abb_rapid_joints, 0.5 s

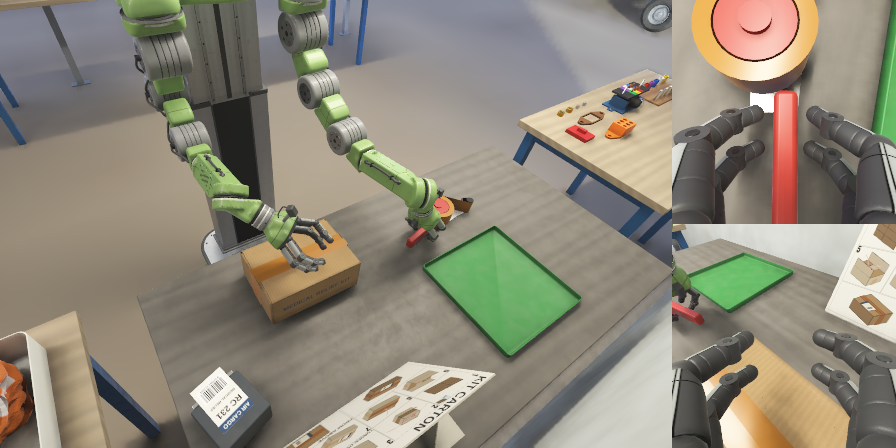R joints 0 -32 83 53 63 -68 59, 615 -49 180, 66 59 -46, 67 -74 0, 52, tips 19 -34 146, 18 34 146, -18 35 147, -18 -34 146. L joints 5 31 19 48 15 -124 -134, 601 360 36, -10 46 -88, 98 21 0, 37, tips 19 27 147, 18 -26 146, -18 -26 146, -18 28 146. Torso joints 656. Base. Camera 1091 -368 910, -54 41 -73, 54 84 7
T_ROB_R: MoveAbsJ [0.1,-32.3,82.7,53.3,63.2,-68.1,58.5], vmax, fine, tool0;
T_ROB_R: g_MoveTo 52.1;
T_ROB_R: Set_thumb [18.6,-34.2,146.3];
T_ROB_R: Set_index [18.4,34.0,146.3];
T_ROB_R: Set_middle [-18.4,34.6,146.9];
T_ROB_R: Set_ring [-18.4,-34.2,146.3];
T_ROB_L: MoveAbsJ [4.9,30.8,18.7,47.8,14.8,-123.8,-134.0], vmax, fine, tool0;
T_ROB_L: g_MoveTo 37.4;
T_ROB_L: Set_thumb [18.9,27.4,146.6];
T_ROB_L: Set_index [18.4,-26.1,146.1];
T_ROB_L: Set_middle [-18.4,-26.5,146.1];
T_ROB_L: Set_ring [-18.4,27.6,146.3];
Set_torso [656.4];
Set_base [0.0,0.0,0.0];

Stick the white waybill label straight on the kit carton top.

T_ROB_R: g_MoveTo 52.3;
T_ROB_R: Set_thumb [18.6,-34.3,146.3];
T_ROB_R: Set_index [18.4,34.2,146.3];
T_ROB_R: Set_middle [-18.4,35.0,146.7];
T_ROB_R: Set_ring [-18.4,-34.3,146.2];
T_ROB_L: MoveAbsJ [3.0,30.1,23.3,48.5,19.5,-131.9,-129.4], vmax, fine, tool0;
T_ROB_L: g_MoveTo 39.9;
T_ROB_L: Set_thumb [18.9,28.3,146.6];
T_ROB_L: Set_index [18.4,-27.5,146.2];
T_ROB_L: Set_middle [-18.4,-28.2,146.0];
T_ROB_L: Set_ring [-18.4,28.0,146.2];
Set_base [0.2,0.0,0.0];
